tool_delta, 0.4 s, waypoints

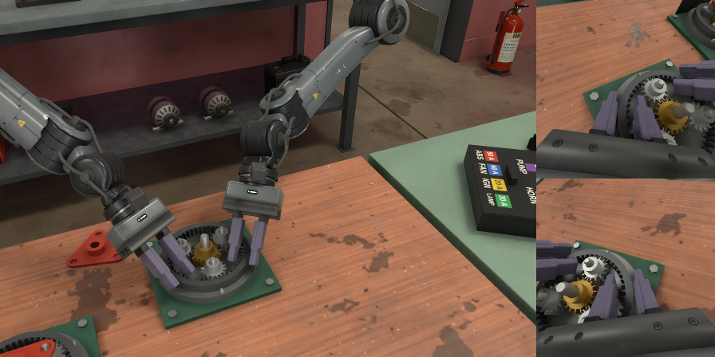R -146 613 559, 62 65 -44, -60 1 -80, 26. L -41 612 599, -17 66 -74, -97 0 22, 26. Base. Camera 658, 0 60 80, 100 0 0

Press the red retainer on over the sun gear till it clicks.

R506500495 L506499495
